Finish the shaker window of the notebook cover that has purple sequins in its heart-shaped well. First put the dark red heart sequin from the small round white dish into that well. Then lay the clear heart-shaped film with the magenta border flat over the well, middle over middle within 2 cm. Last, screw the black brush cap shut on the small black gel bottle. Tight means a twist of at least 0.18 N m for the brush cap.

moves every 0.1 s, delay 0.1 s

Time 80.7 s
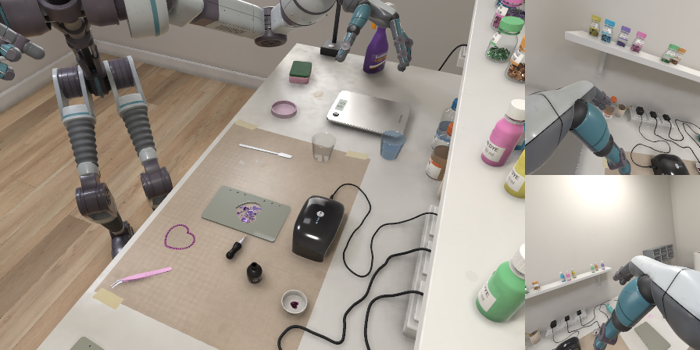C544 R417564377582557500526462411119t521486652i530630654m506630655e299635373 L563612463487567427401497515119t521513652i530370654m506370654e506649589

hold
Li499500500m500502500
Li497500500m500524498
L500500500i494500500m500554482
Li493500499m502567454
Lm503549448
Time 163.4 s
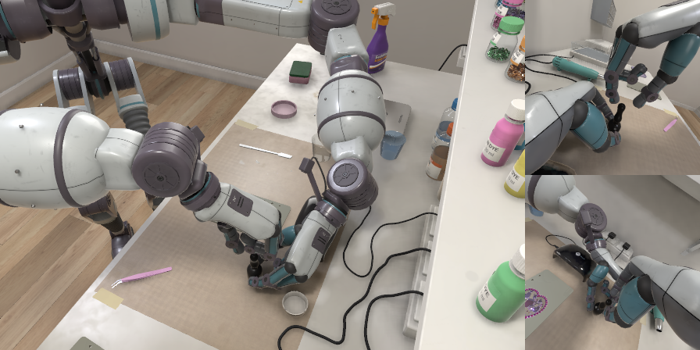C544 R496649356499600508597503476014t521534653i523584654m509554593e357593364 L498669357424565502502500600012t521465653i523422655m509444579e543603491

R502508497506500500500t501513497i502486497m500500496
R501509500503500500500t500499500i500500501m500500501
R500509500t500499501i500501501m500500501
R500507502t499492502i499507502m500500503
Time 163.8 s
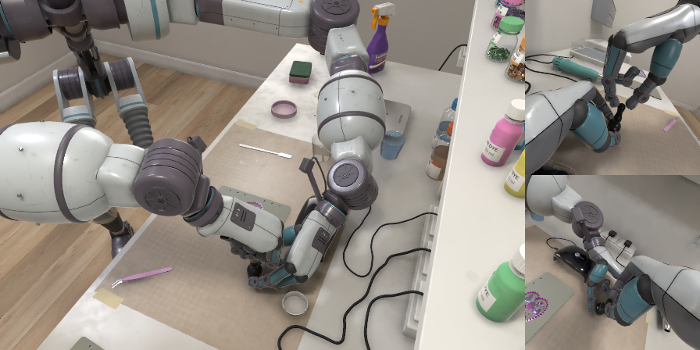C544 R497652355499599516597505476006t522540652i524577654m509554591e359598365 L498669357424565502502500600012t521465653i523422655m509444579e543603491

R500504501
R500501500
Rt500499500
Rt500502500i500499500
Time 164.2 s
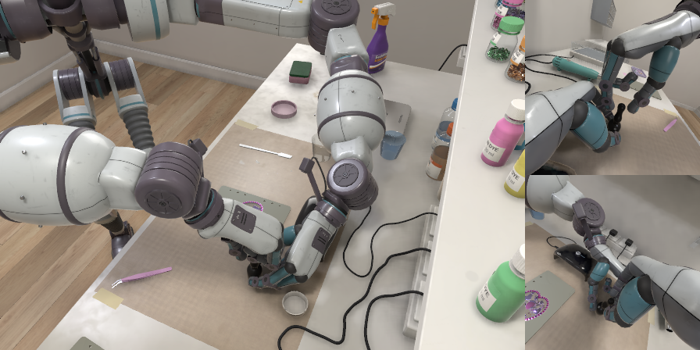C544 R497653355499599515597505476013t521534653i523581655m509554593e359599365 L498669357424565502502500600012t521465653i523422655m509444579e543603491

Rt500505500i500496500
Ri500495500
Rt500504500i500495500
Rt500504500i501495500
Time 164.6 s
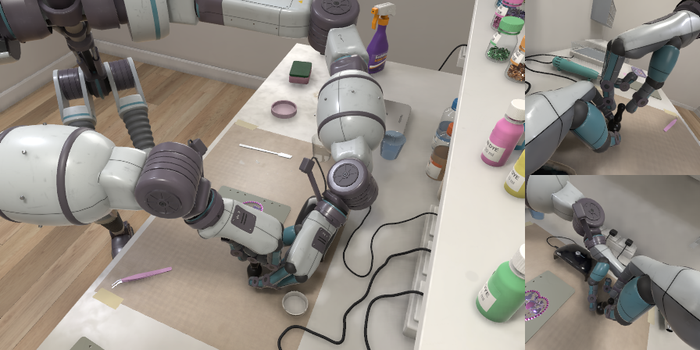C544 R497653355499599515597505476007t521539653i523578655m509554593e359599365 L498669357424565502502500600012t521465653i523422655m509444579e543603491

Rt500504500i501495500
Rt500504500i501495500
Rt500502499i500497499
Rt501509497i501490496m500500497
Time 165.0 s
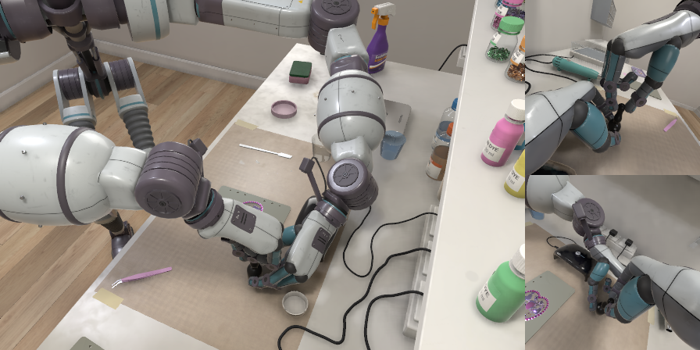C544 R497653355499599515597505476003t521541654i524574656m509554593e359599365 L498669357424565502502500600012t521465653i523422655m509444579e543603491

Rt502517494i503483493m500499496
Rt502519493i503482493
Rt502519494m500500496
Ri503482494m500500496
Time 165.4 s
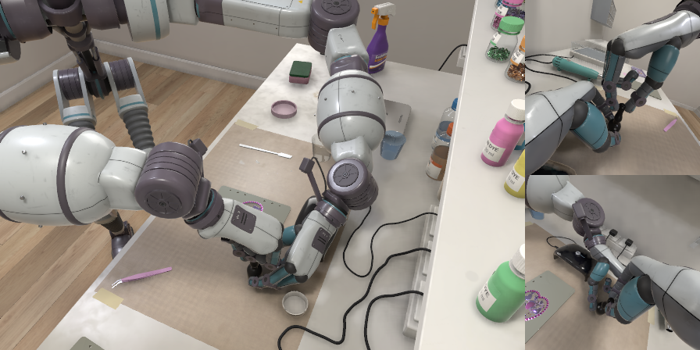C544 R497653355499599515597505476000t522543652i524573654m509553589e359599365 L498669357424565502502500600012t521465653i523422655m509444579e543603491

Rm500500496
Rm500500496
hold
R500500500t502517494m500500496
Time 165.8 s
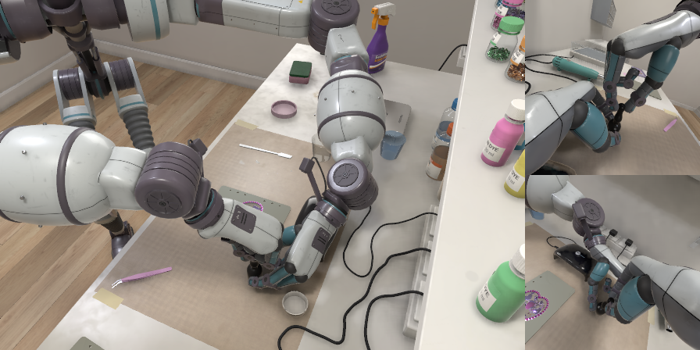C544 R497653355499599515597505476000t522543653i524573655m509554584e359599365 L498669357424565502502500600012t521465653i523422655m509444579e543603491

R500500501
R500500502499500500500m500500497
R500500502498500500500
R500500503496500500500m500501498
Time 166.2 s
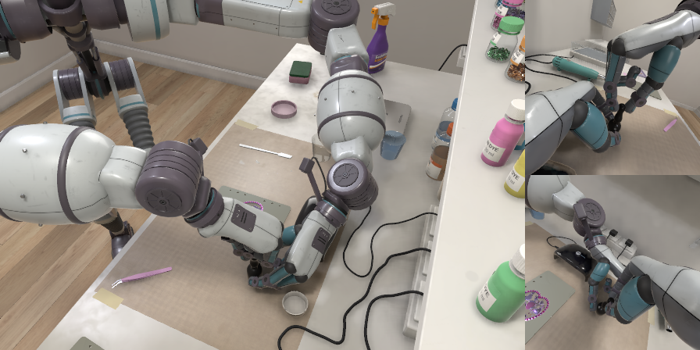C544 R497653356499599514597504476000t522543652i524573655m509554581e359598365 L498669357424565502502500600012t521465653i523422655m509444579e543603491

R500501503495500500500
R500501504494500499500
R499501503494500499500m500501499
R499501503494500500500
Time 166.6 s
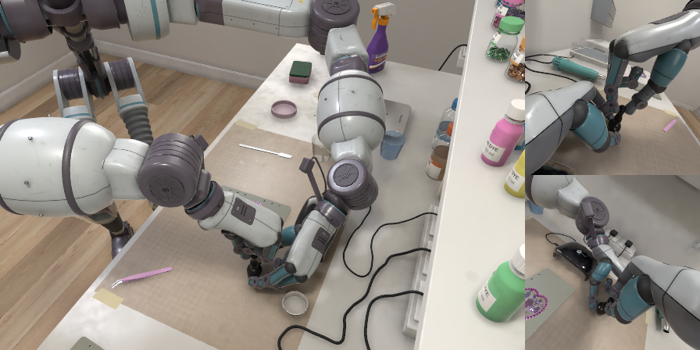C544 R497653357500600507597502476001t522543652i524573655m509555579e358597364 L498669357424565502502500600012t521465653i523422655m509444579e543604491

R500501502494500500500
R500502502
R500503501
R500503499
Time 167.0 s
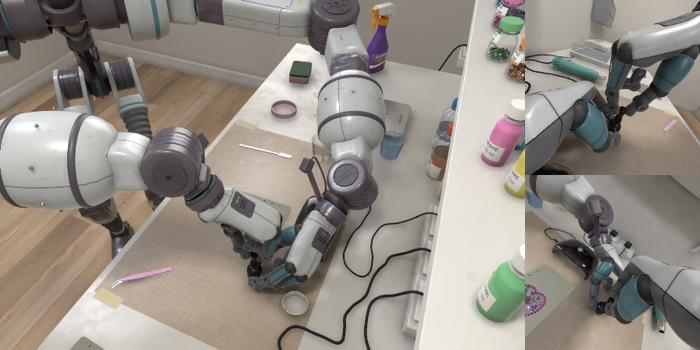C544 R497654357500600500597500475001t522543652i524573655m509556579e357595364 L498669357424565502502500600012t521465653i523422655m509444579e543604491

R500503499
hold
R500500500
hold
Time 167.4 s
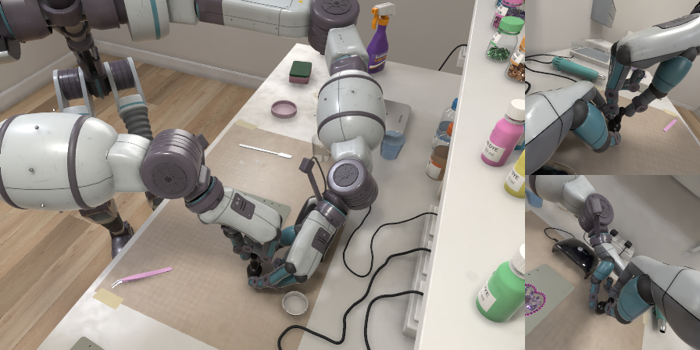C544 R497654357500600501597500476001t522543652i524573655m509556579e357595364 L498669357424565502502500600012t521465653i523422655m509444579e543603491

hold
hold
hold
hold
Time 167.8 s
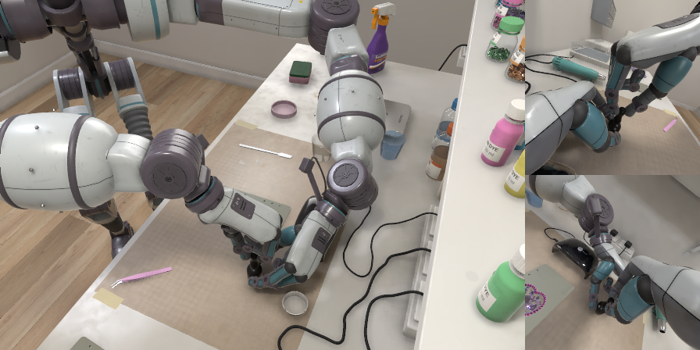C544 R497654357500600501597500476001t522543652i524573655m509556579e357595364 L498669357424565502502500600012t521465653i523422655m509444579e543603491

R500501500500502500500
R499501500499511500500
R499500500499522501500
R500500501500532501500
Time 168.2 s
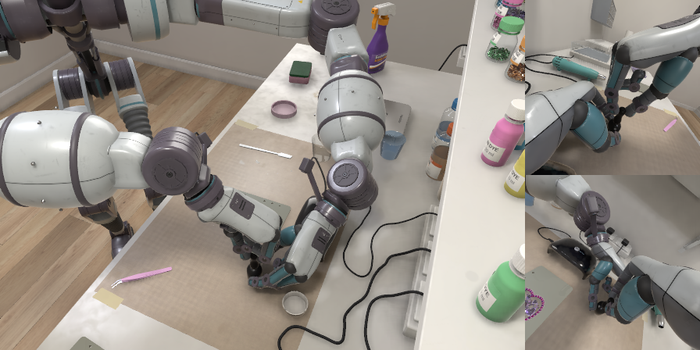C544 R497654357500600500594500466001t522543652i524573655m509556579e357594364 L498669357424565502502500600012t521465653i523422655m509444579e543603491

R500500501500537500500
R500500501499539500500
R500501500499540501500
R501500501499540501500
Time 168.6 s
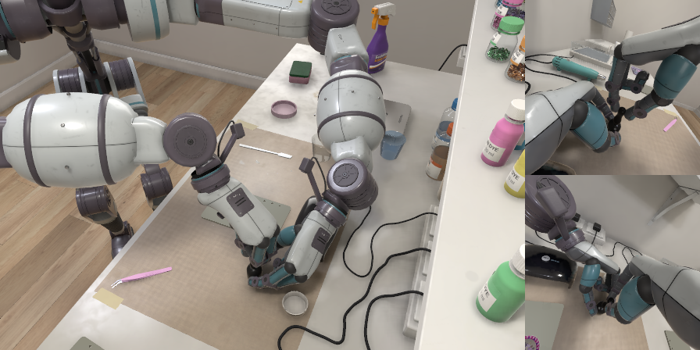C544 R497654357501600501566501424001t522543652i524573655m509556579e362589366 L497669357424565502502500600012t521465653i523422655m509444579e543604491

R500500501499540501500
R500500500498541501500
R500500500499541502500
R501501501499541502500
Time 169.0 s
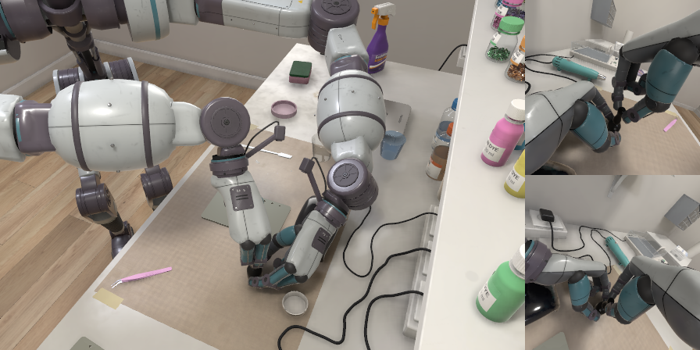C544 R497655358501600501515501401001t521542653i524572655m509556579e375588370 L498669357424565502502500600012t521465653i523422655m509444579e543603491

R501501501499540502500
R501501501499540501500
R501501501499540501500
R501501500499541502500
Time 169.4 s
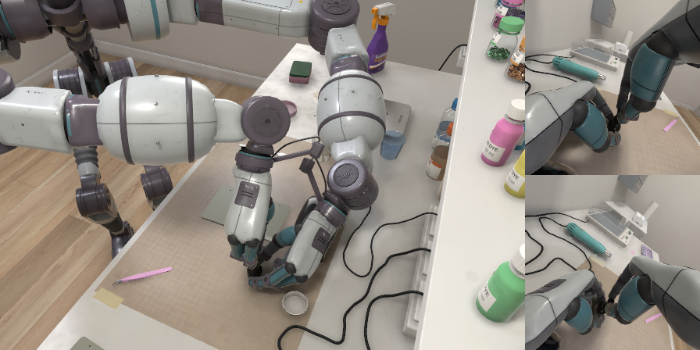C544 R497655358501600501460501408001t521542652i524572655m509556579e390590378 L498669357424565502502500600012t521465653i523422655m509444579e543603491

R502501500499541502500
R501501501500540501500
R501502501500540501500
R500501500500539501500
